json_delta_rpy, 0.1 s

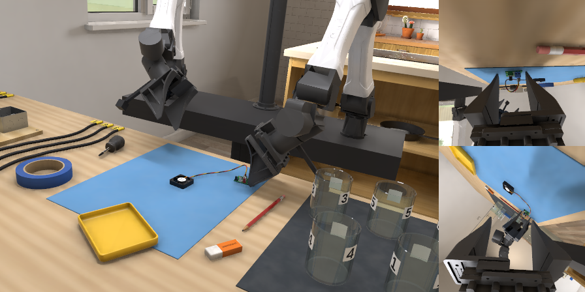R 397 -100 100, 44 76 -48, -82 12 -56, 75. L 399 146 15, 6 -73 -68, 99 10 -2, 50. Camera 1168 406 404, -84 -39 -37, -45 89 7

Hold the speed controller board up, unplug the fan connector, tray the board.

{"left": {"position": {"x": 1.1, "y": -0.2, "z": -0.3}, "rotation": {"roll": -0.1, "pitch": -0.4, "yaw": 0.1}, "grip": 0.53}}
